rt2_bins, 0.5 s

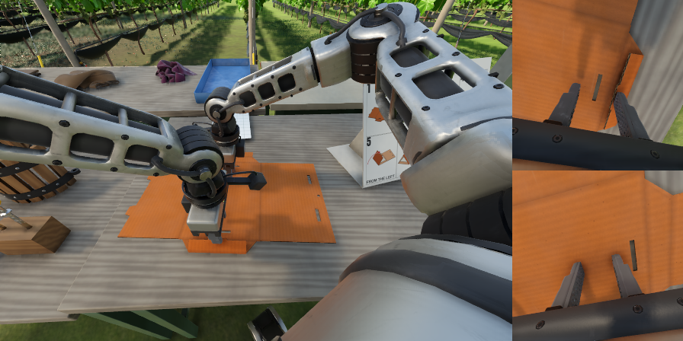R 474 -194 15, 1 0 -100, 82 -57 1, 40. L 330 -93 33, 6 -4 -100, -82 57 -7, 48. Base. Head -33 44. Camera 107 -44 400, 61 -39 -69, -54 -84 0

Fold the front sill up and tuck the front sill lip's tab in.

0 128 128 128 128 128 128 163 128 128 128 128 128 128 144 128 128 128 128 128
